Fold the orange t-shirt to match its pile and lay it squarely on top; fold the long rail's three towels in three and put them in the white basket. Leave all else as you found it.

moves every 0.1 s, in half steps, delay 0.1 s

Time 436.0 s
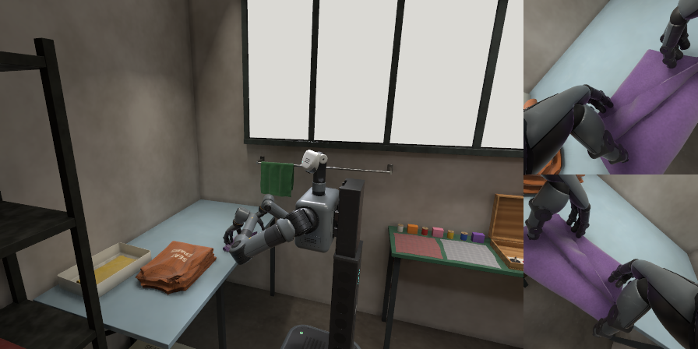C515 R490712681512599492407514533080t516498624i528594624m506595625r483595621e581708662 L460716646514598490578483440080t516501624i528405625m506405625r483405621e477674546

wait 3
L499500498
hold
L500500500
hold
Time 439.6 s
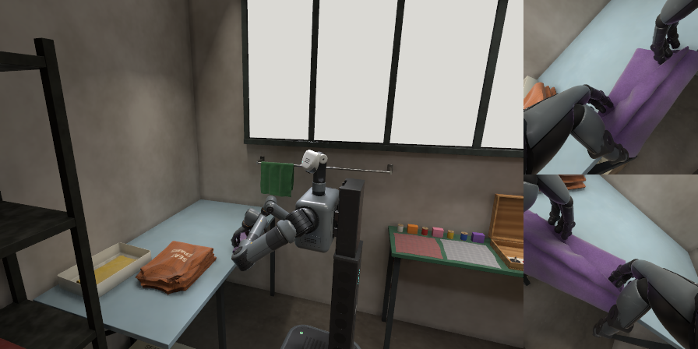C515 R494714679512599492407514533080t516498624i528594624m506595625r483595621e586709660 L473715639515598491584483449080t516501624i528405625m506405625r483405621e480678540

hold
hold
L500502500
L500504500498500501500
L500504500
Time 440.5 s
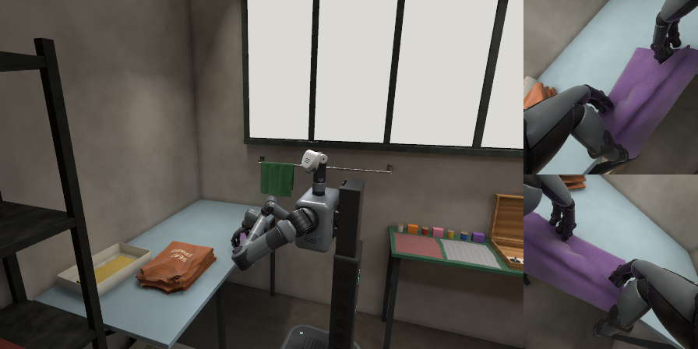C515 R494714679512599492407514533080t516498624i528594624m506595625r483595621e586709660 L473716640515598491584483449080t516501624i528406625m506405625r483405621e480678541

L486500508500502500500
L484500508500504500500
L484500508500504500500
L482500509500504500500
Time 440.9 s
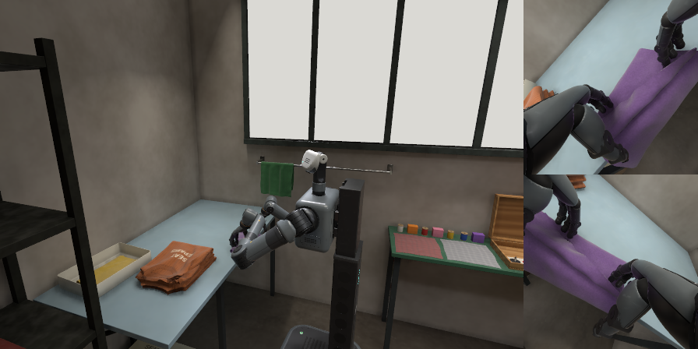C515 R494714679512599492407514533080t516498624i528594624m506595625r483595621e586709660 L470716641514598490583483447079t516501624i528406625m506405625r483405621e479678542

L483500511500504500500
L483500511500504500500
L483500511500504500500m500499500
L482500509500504500500e493488505
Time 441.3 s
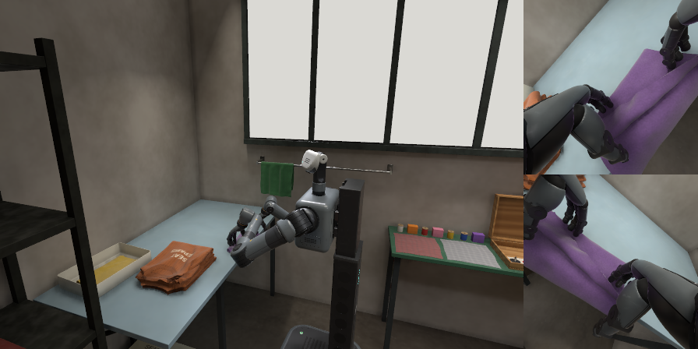C515 R494714679512599492407514533080t516498624i528594624m506595625r483595621e586709660 L466716644514598489581482444079t516501624i528406625m506405625r483405621e479676544

L482500509500504500500
L482500509500504500500
L486500508502504499500
L490500506
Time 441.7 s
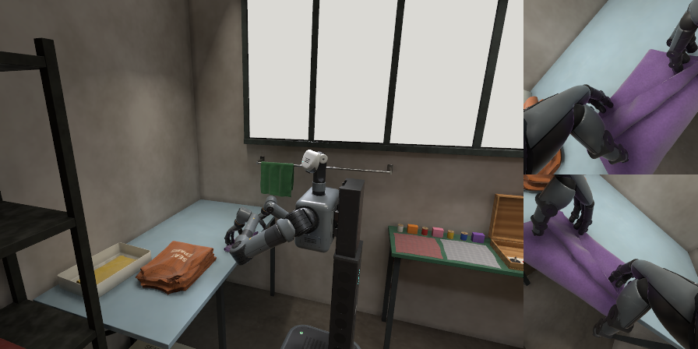C515 R494714679512599492407514533080t516498624i528594624m506595625r483595621e586708660 L462716646514598489579482441080t516501624i528406625m506405625r483405621e477674545

L493500503500502500500
L494500502
hold
Li500499500
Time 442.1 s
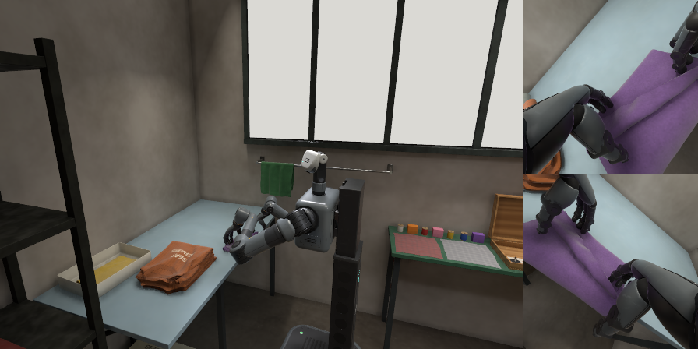C515 R494714679512599492407514533080t516498624i528594624m506595625r483595621e586708660 L460716646514598489578482440080t516501624i528406625m506405625r483405621e477674546

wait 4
L500490500501498504500r500502500
L497478499504498505500t501495501i500502501m500501500r501506500
L497474499503498503500t501498500i500502500m500502500r500501500
L497478499503498503500t500496500i500502500m500501500r500503500
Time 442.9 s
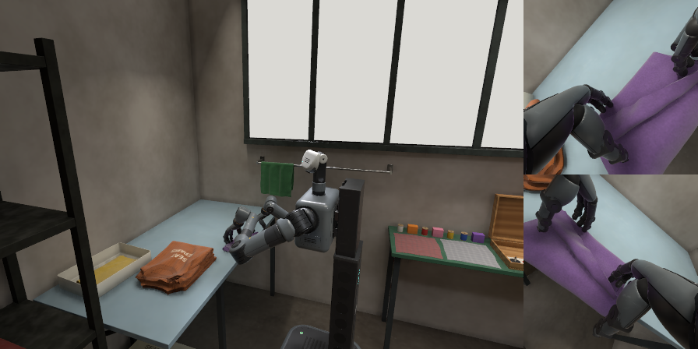C515 R494714679512599492407514533080t516498624i528594624m506595625r483595621e586708660 L460713646512599491579485441078t517499624i528406625m506405625r483408621e477673545

L494486500501498504500t500492500i500504500m500502500r500502500
L490494502501498504500t500498500i500502500m500505500r500505500
L486498503503500503500t500494500i499507500m500510500r500504500
L486500503504500505500t500495500i499510500m500512500r501506500
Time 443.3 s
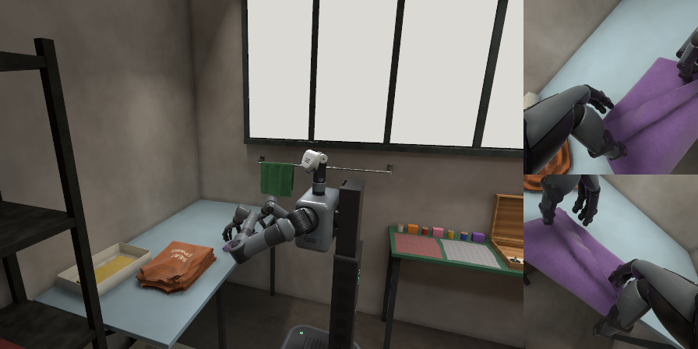C515 R494714679512599492407514533080t516498624i528594624m506595625r483595621e586708660 L459710647510599493580488442069t517494624i528409625m506408625r484411621e476673545

L487500501502498506500t500490500i499510500m500512500r501511500
L487500501501498504500t500490500i499510500m500512500r501512500
L486500503504498505500t500491500i499511500m500512500r501512500
L486500503504498505500t500491500i499512500m500512500r501512500
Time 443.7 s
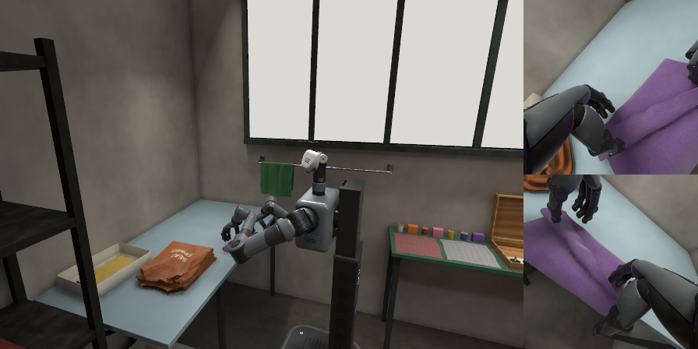C515 R494714679512599492407514533080t516498624i528594624m506595625r483595621e586708660 L455710647507600494581491442048t517486624i527420625m506422625r485421621e476673545

L487502501504498505500t500491500i499513500m500507500r501511500
L487504499505500507500t500490500i499508500m500506500r501507500
L489508498505500507500t500489500i499507500m500506500r501506500
L491510499504498505500t500489500i499507500r501506500
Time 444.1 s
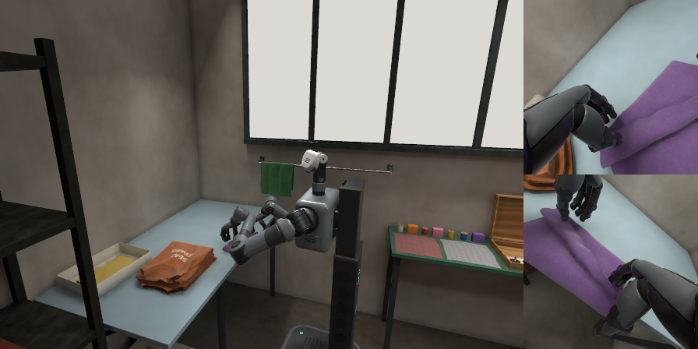C515 R494714679512599492407514533080t516498624i528594624m506595625r483595621e586708660 L452711648503600498582497443025t517475624i525435625m506433625r486434621e477673544

L496512500503498503500t500495499i499507499m500506499r501506500
L500512500t500498499i500503499m500501499r500505499
L500508500t500494498i500505498m500503499
Lt500499500i500501500m500502500
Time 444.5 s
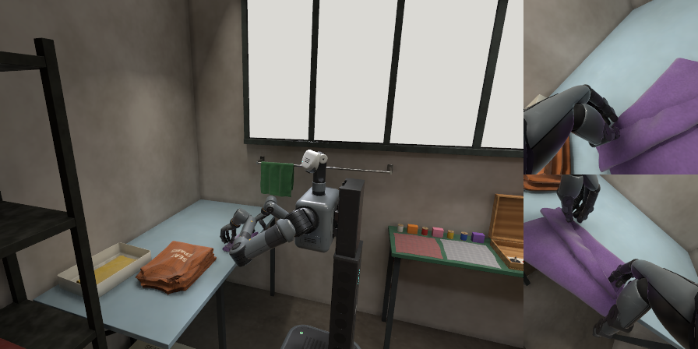C515 R494714679512599492407514533080t516498624i528594624m506595625r483595621e586708660 L451714648500600500583500444009t517466623i525442624m506440624r486442621e478675543

Lt500498499i500502499m500501500
Lt501492498i500505499m500502500
L500502500t500500501i500499501m500501501
L500508500t500497500i500501500m500501500
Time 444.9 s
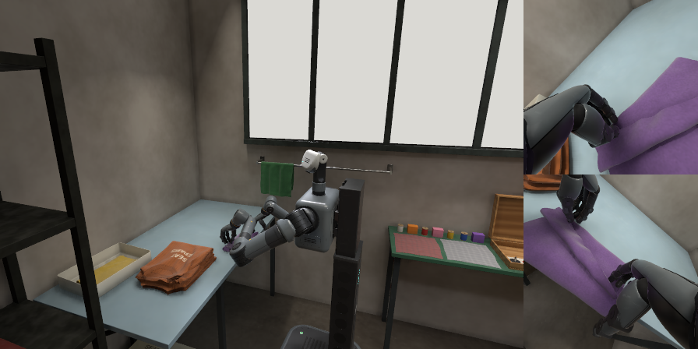C515 R494714679512599492407514533080t516498624i528594624m506595625r483595621e586708660 L451714648500600500583500444003t517463622i524445623m506441624r486442621e478675543

L498514501t499504501i500497501
L497516503
L497516503t500503501
L498510501i500499500
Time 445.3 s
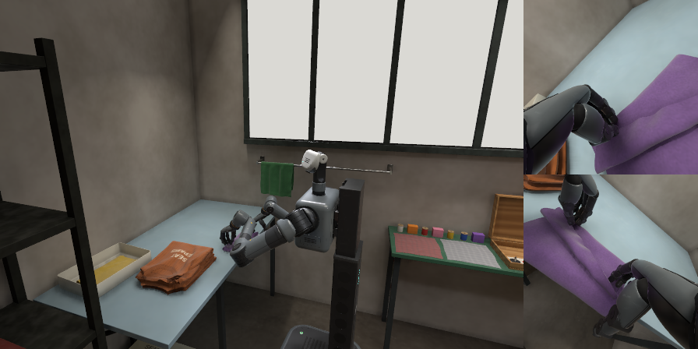C515 R494714679512599492407514533080t516498624i528594624m506595625r483595621e586708660 L451716648500600500583500444003t517463623i524444624m506442624r486442621e478675543

hold
Lm500500501
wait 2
L500502500
hold
L502504499
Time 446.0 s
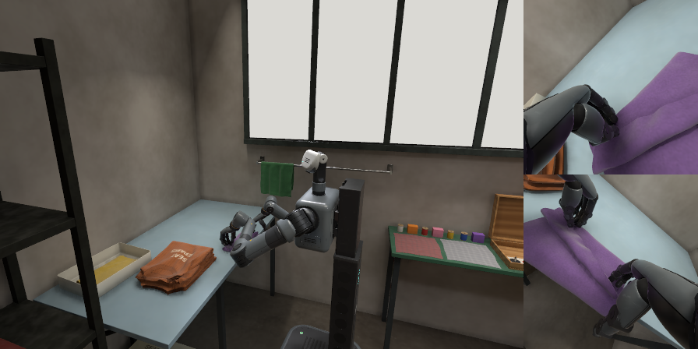C515 R494714679512599492407514533080t516498624i528594624m506595625r483595621e586708660 L450718648500600500583500444005t517464624i524443624m506442625r486442621e478676543

hold
hold
L500502500
L500504500
Lt500504500i500497500m500498500r500497500
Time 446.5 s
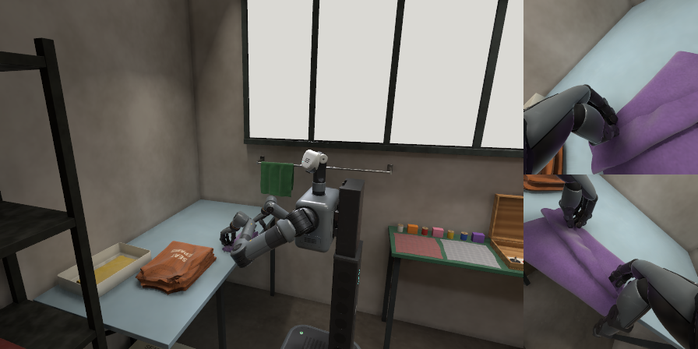C515 R494714679512599492407514533080t516498624i528594624m506595625r483595621e586708660 L450718648500600500583500444004t517464624i524443624m506442625r486442621e478676543

L504502499t500507500i500495500m500495500r500495500
L505502496t500506500i500497500m500497499r500498500
L507502495t500511500i501494500m500493499r499494500
L507502495t499508500i500497500m500497500r500497500
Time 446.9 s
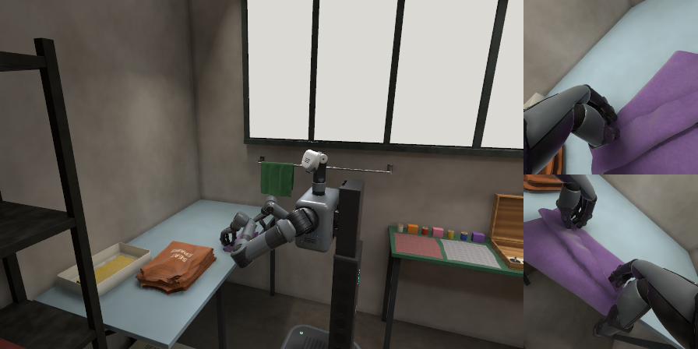C515 R494714679512599492407514533080t516498624i528594624m506595625r483595621e586708660 L451718648500600500583500444012t517467623i525439624m506439624r486439621e479676543

L507502495t500513500i501492500m500492500r499492500
L505502496i500496500m500497500r500496500
L505502496t500513500i501492500m500492500r499492500
L507502495t500509500i500496500m500496500r500496500
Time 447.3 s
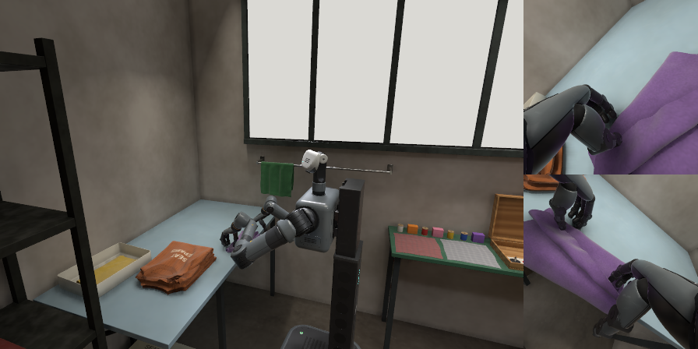C515 R494714679512599492407514533080t516498624i528594624m506595625r483595621e586708660 L453718647500600500583500444031t517479623i525432624m506431624r485431621e479677542

L507502495t500512500i501492500m500492500r499493500
L506502493t500508500i500496500m500496500r500496500
L506504493t500510500i501493500m500493500r499493500
L507502495t500506500i500496500m500496500r500496500
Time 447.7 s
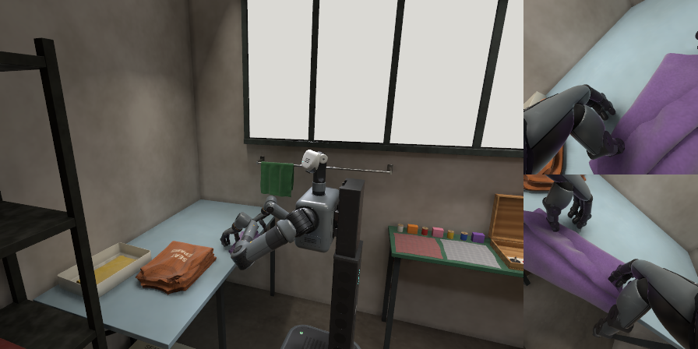C515 R494714679512599492407514533080t516498624i528594624m506595625r483595621e586708660 L454718646500600500583500444047t517488623i526425624m506425624r485425621e479677541

L507502497t500509500i501493500m500493500r499493500
L507502495t500506500
L507502495t500508500i501493500m500493500r499493500
L507502495
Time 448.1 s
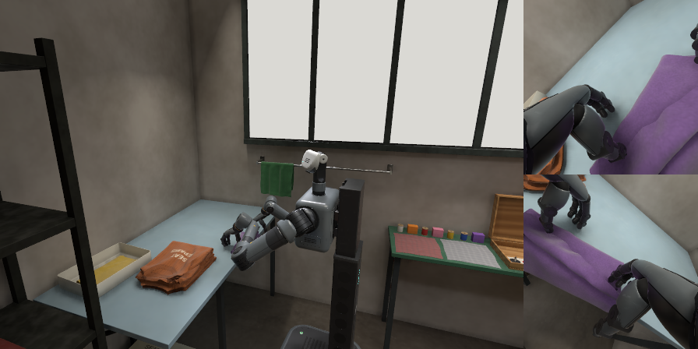C515 R494714679512599492407514533080t516498624i528594624m506595625r483595621e586708660 L455718645500600500583500444061t517496623i527418624m506418624r484418621e480678540

L507502495t501508500i501493500m500493500r499493500
L507502495t501505500i500496500m500496500r500496500
L507502495t501507499i501493500m500493500r499493500
L507502495t500504500i500496500m500496500r500496500
